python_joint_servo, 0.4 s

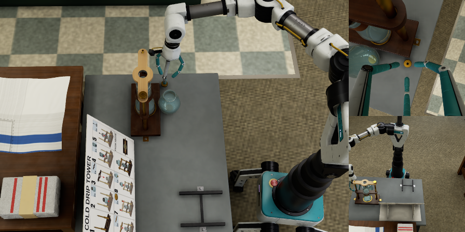R joints 78 54 -82 65 -89 75 -72, 649 -352 63, 8 15 -99, -13 -98 -16, 48, tips 0 -30 200, 26 15 200, -26 15 200. Torso joints 306. Camera 561 590 1614, 2 -44 -90, -99 -10 3
arm.servo_j([1.354, 0.939, -1.438, 1.142, -1.553, 1.302, -1.265])
arm.gripper.move(0.048)
arm.move_thumb(0.000, -0.030, 0.200)
arm.move_index(0.026, 0.015, 0.200)
arm.move_middle(-0.026, 0.015, 0.200)
torso.move(0.306)

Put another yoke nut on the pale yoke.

arm.servo_j([1.345, 0.937, -1.439, 1.140, -1.558, 1.287, -1.265])
